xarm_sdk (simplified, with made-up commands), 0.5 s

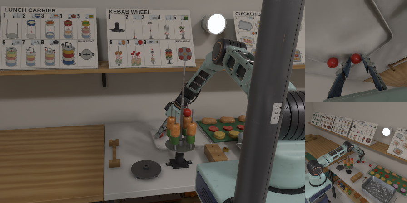R 740 107 35, 28 42 -86, -82 57 0, 42. Base. Camera -401 375 603, 93 -18 -32, -19 -98 1
arm.set_servo_cartesian([739.7, 106.6, 34.9, 179.8, 30.2, -124.6])
arm.set_gripper_position(258)
base.move(0.0, 0.0, 0.0)

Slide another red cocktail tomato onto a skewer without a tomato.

arm.set_servo_cartesian([739.5, 106.9, 35.1, 180.4, 30.0, -124.4])
arm.set_gripper_position(190)
base.move(0.0, -0.1, 0.0)
